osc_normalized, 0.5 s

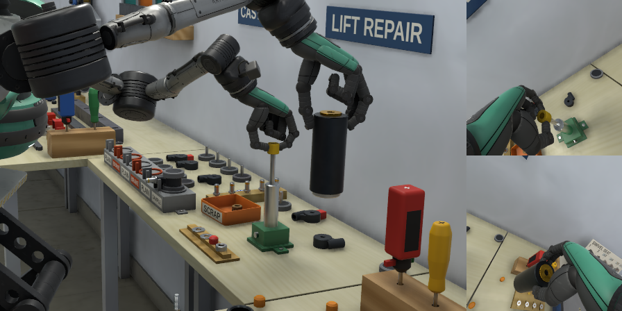R 609 -180 325, 1 -1 -100, 99 17 1, 44, tips 15 17 124, 23 76 125, 6 77 125, -10 43 56, -22 41 51. L 550 168 193, 3 -7 -100, -91 -41 0, 9, tips 17 -30 107, 18 -63 109, 7 -45 63, -10 -43 56, -22 -41 51. Camera 444 -1297 535, 2 97 -23, 100 -1 2

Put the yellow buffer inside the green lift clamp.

[0.000, 0.000, 0.000, 0.000, 0.000, 0.000, 0.39, 0.000, 0.000, 0.000, 0.000, 0.000, 0.000, 0.000, 0.000, 0.000, 0.000, 0.000, 0.000, 0.000, 0.000, 0.000, 0.002, 0.002, -0.237, 0.000, 0.000, 0.000, 1.00, 0.000, 0.000, 0.000, 0.000, 0.000, 0.000, 0.000, 0.000, 0.000, 0.000, 0.000, 0.000, 0.000, 0.000, 0.000]
